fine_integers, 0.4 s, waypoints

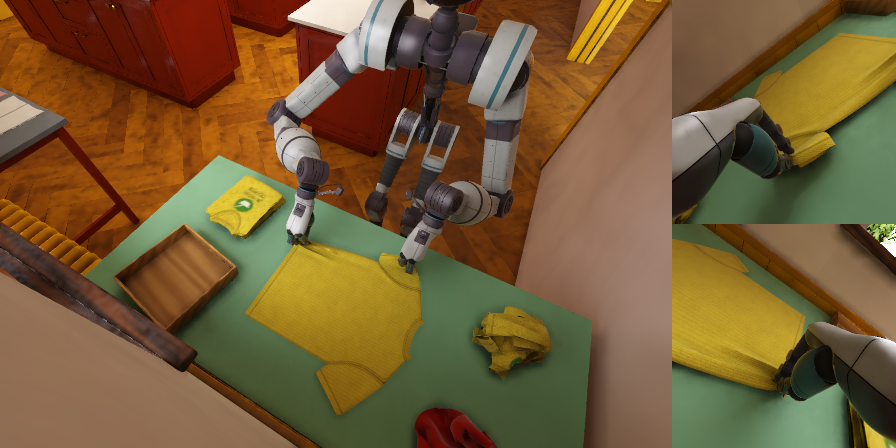R 649 -169 31, 1 1 -100, 100 1 1, 0, tips 20 47 154, 30 59 154, 5 62 154. L 566 179 52, 1 0 -100, -100 0 -1, 0, tips 21 -47 153, 32 -62 155, 5 -59 153. Base. Camera 1123 200 974, -51 -26 -82, -49 87 2
64862,-16929,3085,22119,22257,207,0,1971,4744,15373,2998,5873,15364,547,6222,15368,56626,17947,5169,-22142,22128,-102,0,2052,-4664,15321,3220,-6194,15471,503,-5948,15250,0,0,0

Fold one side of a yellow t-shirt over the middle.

65492,-16873,4293,22142,22275,83,0,2484,8018,13973,2815,4077,14498,687,5299,14892,59685,18014,8635,-22280,22077,79,0,2519,-7758,14018,2843,-4185,14529,606,-5401,14960,-11,21,2
